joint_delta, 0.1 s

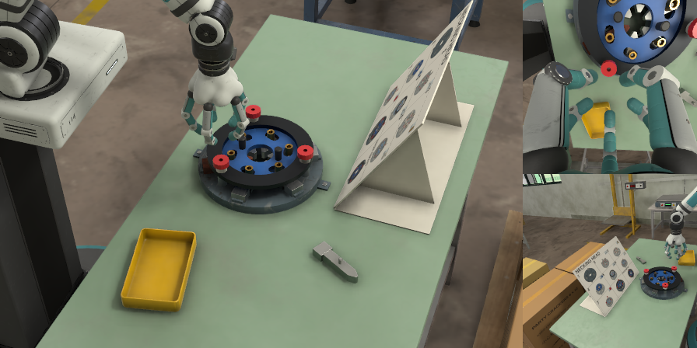R joints -7 7 131 0 42 60, 437 49 983, 0 0 -100, 61 -79 0, 56, tips 0 -39 146, 32 -11 145, 20 28 145, -20 28 145, -32 -10 145. Torso joints 698. Base. Camera 963 -1196 2108, -24 69 -68, 95 31 -2

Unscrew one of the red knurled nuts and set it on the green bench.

R492506506499489674510t500498501i506498502m504506502r496506502l493498502 B500500500
